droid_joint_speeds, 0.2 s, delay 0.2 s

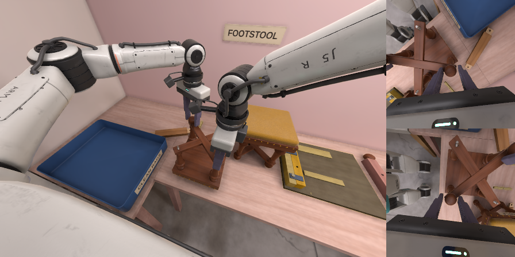R joints 134 -4 -131 99 -40 52 161, 385 21 938, 0 0 -100, 100 -6 0, 47. L joints 98 30 -97 80 97 -89 -159, 537 168 939, 0 0 -100, 47 88 0, 47. Torso joints 342. Base. Camera 146 27 1312, 66 23 -72, 33 -94 0

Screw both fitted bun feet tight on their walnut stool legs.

[-0.30, 0.21, 0.33, -0.01, -0.47, 0.29, -1.79, 0.63, 0.04, -0.01, -0.07, -0.01, 0.05, 0.04, 2.06, 0.63, 0.000, 0.000, 0.000, 0.00]
